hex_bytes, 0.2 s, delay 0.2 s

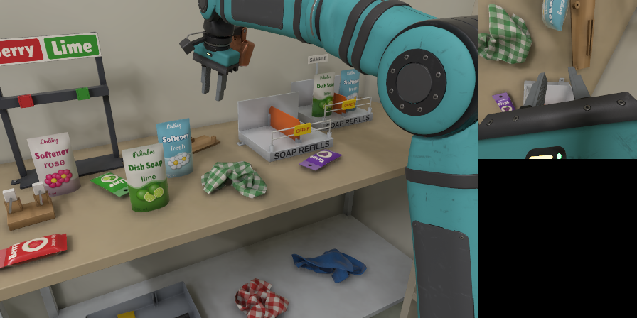R -73 245 916, -15 97 20, -77 -24 60, 38. Base. Camera 457, -1 43 90, 100 2 0

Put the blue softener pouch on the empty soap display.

9928128137B17F79A0A71800800800
